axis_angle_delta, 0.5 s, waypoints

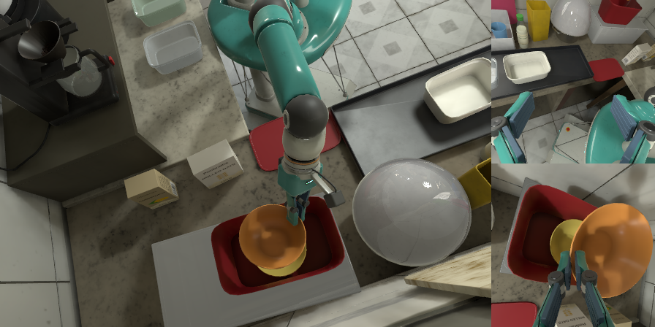R 380 -754 365, 13 -55 -82, -48 -76 44, 5. L 415 75 438, 18 -82 -55, -90 -36 25, 96. Camera 456 -855 1068, -29 21 -93, 88 44 -18

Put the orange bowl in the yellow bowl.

right position: 0.5 -0.8 -6.6; rotation: 0.95 0.02 -0.31 7.8; gripper: 0.0
left position: 0.0 0.0 0.0
